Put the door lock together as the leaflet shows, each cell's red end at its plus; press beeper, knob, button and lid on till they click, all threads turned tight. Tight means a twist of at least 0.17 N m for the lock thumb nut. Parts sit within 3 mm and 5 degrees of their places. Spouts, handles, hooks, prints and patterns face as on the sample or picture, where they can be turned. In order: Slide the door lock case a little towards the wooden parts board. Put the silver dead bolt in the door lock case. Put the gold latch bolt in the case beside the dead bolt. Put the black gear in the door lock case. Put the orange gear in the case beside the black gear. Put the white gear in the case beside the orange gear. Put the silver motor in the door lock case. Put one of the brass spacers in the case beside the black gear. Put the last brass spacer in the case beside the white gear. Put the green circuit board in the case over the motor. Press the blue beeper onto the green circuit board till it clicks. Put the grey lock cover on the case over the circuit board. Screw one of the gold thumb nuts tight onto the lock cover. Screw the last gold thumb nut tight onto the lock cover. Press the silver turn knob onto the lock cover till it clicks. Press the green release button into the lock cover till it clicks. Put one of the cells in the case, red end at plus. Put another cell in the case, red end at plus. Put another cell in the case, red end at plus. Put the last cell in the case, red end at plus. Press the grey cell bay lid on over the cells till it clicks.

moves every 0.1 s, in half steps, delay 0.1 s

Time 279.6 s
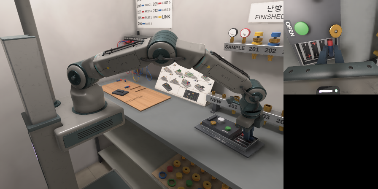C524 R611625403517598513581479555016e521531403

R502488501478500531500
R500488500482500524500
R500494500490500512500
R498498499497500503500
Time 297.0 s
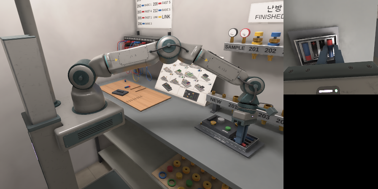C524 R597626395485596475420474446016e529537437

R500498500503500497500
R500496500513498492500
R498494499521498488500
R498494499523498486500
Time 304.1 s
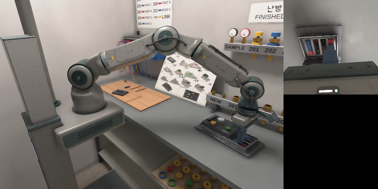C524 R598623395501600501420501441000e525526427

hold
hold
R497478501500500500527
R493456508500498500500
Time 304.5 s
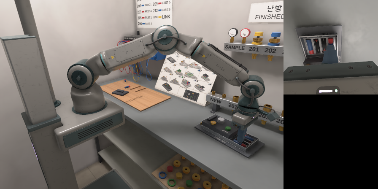C524 R598622395500600501420501441000e525525427

R473450540503486499500
R452460571504476499500
R439470592504470499500
R437478593504468499500
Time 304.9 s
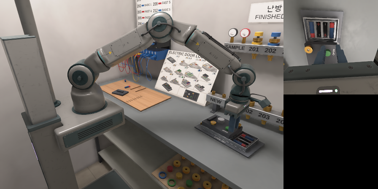C524 R589613408501600503429503430027e518510434

R434486594506468500500
R435488593506468500500
R436490595504468499500
R436492595504468499500
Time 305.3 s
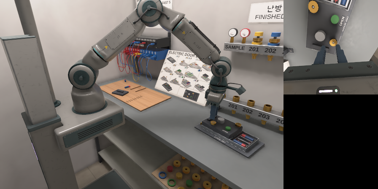C524 R576610428501600507448507415027e509497442

R434494594505468497500
R434494594505468497500
R436494595505468497500
R436496595505468497500
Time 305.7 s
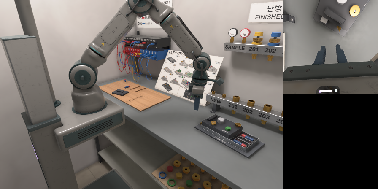C524 R562609448501599510469510405027e499488447

R436496595507468498500
R436496595508468496500
R436498595506468495500
R436498595504468495500
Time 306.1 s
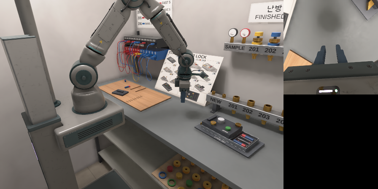C524 R549608468501599515492515401027e492483452

R436498595506468495500
R437500593506470495500
R437500593506470495500
R436500595506468495500
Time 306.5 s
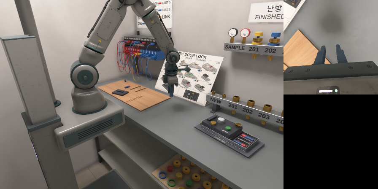C524 R536608488501598518515518403027e486480457

R436500595506468494500
R437500593504468493500
R436502595504468493500
R436502595504470493500
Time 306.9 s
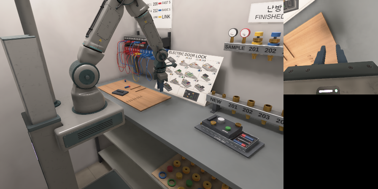C524 R522608508502598522539520410027e481479464

R436504595506470494500
R438502596506468494500
R438504596505468491500
R438504596505470491500
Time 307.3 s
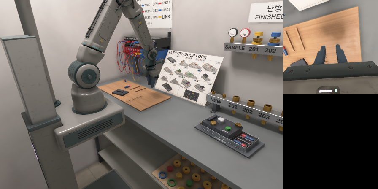C524 R509609529502597526559520422027e477481472

R436504595507470492500
R439504594507470492500
R439504594505470491500
R438506596505470491500
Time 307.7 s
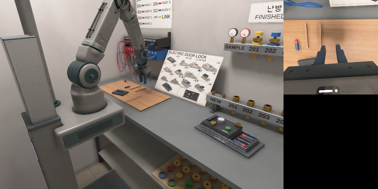C524 R497610546502596529574519435027e473483480

R438506596505470491500
R438508596506470489500
R438508596506470489500
R438508596506470489500
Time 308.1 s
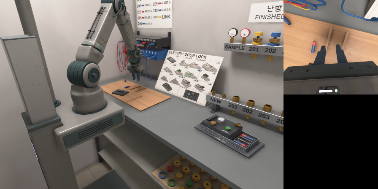C524 R484611567502594533587514454027e467488492

R441510594506470489500
R438512596506472489500
R440514596506472489500
R441516594506472489500
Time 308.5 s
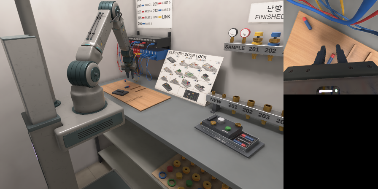C524 R470614590502593537597508476027e457498506

R446520592506474489500
R450524585506476489500
R463526564502482492500
R479522539501490496500
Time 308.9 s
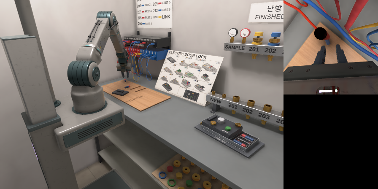C524 R459619607502592539600501493027e451509516

R494512519
hold
hold
hold
hold
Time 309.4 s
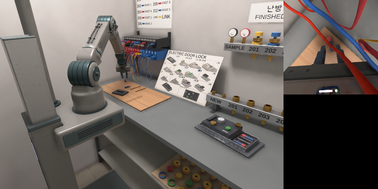C524 R458621610502592539600500495027e451512517

R499508502
R498518506503500499500
R498530512
R500532515500500500500
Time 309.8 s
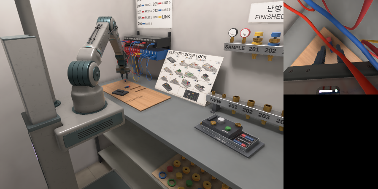C524 R458623610502591540600500495027e450513518

R501526511
R500514506
R499506502
hold
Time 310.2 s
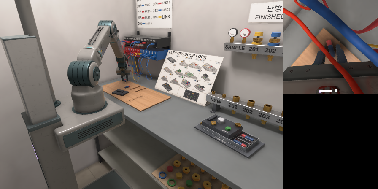C524 R458628613502592540600500495027e450518521

hold
hold
R501498498500500500483
hold
hold
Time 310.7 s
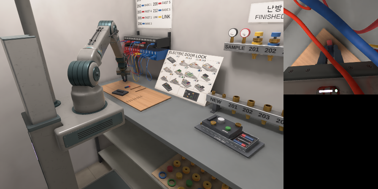C524 R458628612502592540600500495013e450518521

hold
R501498498
R504484487500502500497
R514468469499506502497
R534458439496516505497
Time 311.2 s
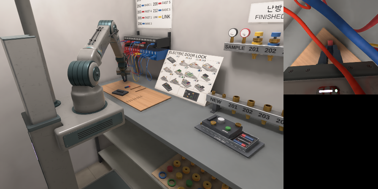C524 R459626611502592540600500494012e451514519

R553460414494524506500
R564464399494530506500
R567470395493532508500
R569476396491532508500
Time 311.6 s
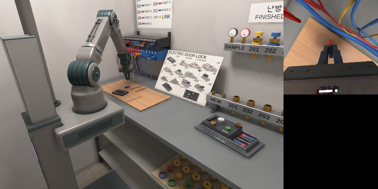C524 R470618593505593536597504476012e455500508

R571480397492534506500
R571482397492534506500
R570484399494534506500
R575484398494534505500e513466458
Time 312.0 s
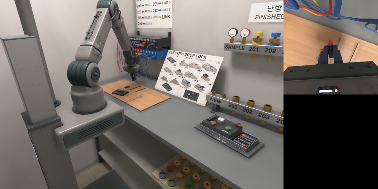C524 R482614574508595531590507456012e459492500

R573486397492536504500e511468459
R570486399492536504500e515472459
R572488399495534503500e517476459
R573488397495534503500
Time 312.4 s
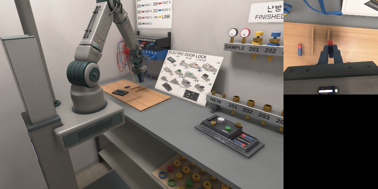C524 R500611549512597523573507432012e463484489

R572488399495536503500
R574488400496536501500
R575490398496536501500
R573490397496536501500
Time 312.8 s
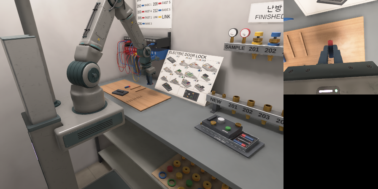C524 R515608528516597517553506415012e467480481

R572492399498536499500
R572492399498536499500
R574492400496536499500
R574494400497536497500
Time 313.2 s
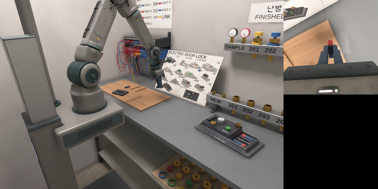C524 R530607506519598511529505404012e472479474

R574494400499536496500
R573494397499536496500
R575494398499536496500
R574496400499536496500
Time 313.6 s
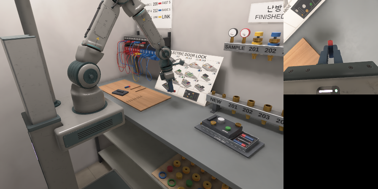C524 R546605485524597504503504400012e479480469

R574496400499536496500
R574496400500536494500
R574496400500536494500
R574498400501536492500
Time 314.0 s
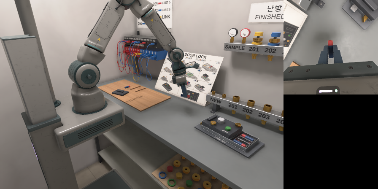C524 R559605466527596498480504402012e485482465

R575498398501536492500
R575500398501536492500
R574500400501534490500
R574502400503534490500
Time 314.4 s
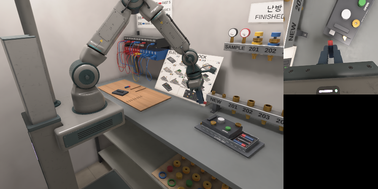C524 R577604442531595491453507412012e497489459

R574504400504536489500
R574506400504536489500
R574508400502534488500
R574512400502534488500
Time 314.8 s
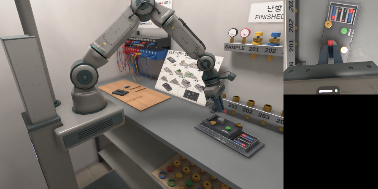C524 R592605420535593485433513427012e508499452

R570524405504532489500
R555548427504524489500
R536570453502516492500
R517570480
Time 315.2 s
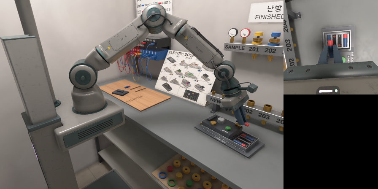C524 R604611404537591480421519442012e516509447

R505554497
R499528502
hold
hold
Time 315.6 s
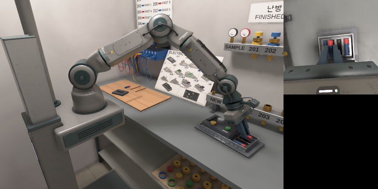C524 R607622401538590479420521444012e521517444

hold
hold
R500502500
R501504498
R501508498500498500500
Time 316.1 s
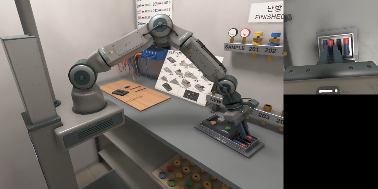C524 R607623401538590479420521444012e521517444

R500510500
R500510500
R500508500
hold
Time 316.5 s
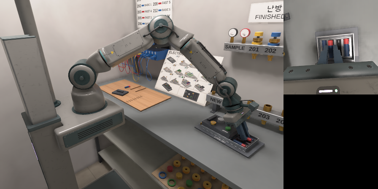C524 R607625401538590479420521443012e522518443

hold
hold
R499500502500500500504
hold
hold
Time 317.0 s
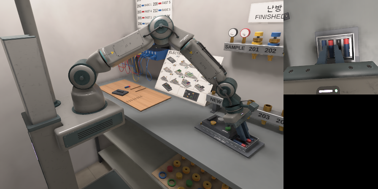C524 R607625401538590479420521443016e522518443

hold
R500498500504502508500
R500496500512502521500
R500496500517504531500
R501496498520504536500
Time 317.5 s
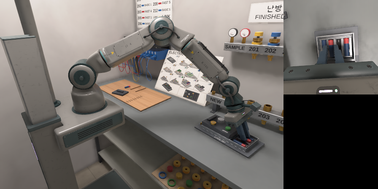C524 R607625401532593482418517445016e523520442

R500494500522504536500
R500494500523504534500
R497494501517502526500
R497498501508502513500
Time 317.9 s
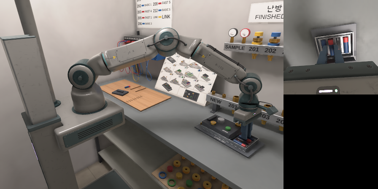C524 R607624401504600498414503449016e528534431

R499498502
R500500500500500500500
hold
R500500500500500500483
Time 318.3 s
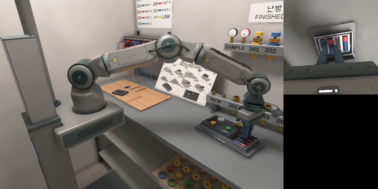C524 R606623401501600500414501449016e528535430

hold
hold
hold
R500502500
R500506500
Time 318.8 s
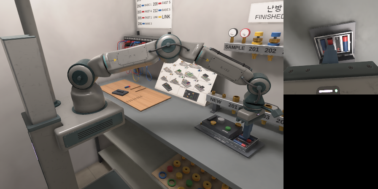C524 R606623401501600500414501449000e528535430

R498512499
R498512499
R497512501
R497518501
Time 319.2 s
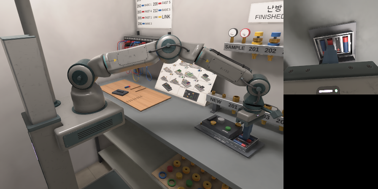C524 R606624401501600500414501449000e528536430

R499522502
R499524502501500503500
R499526502
R497530501
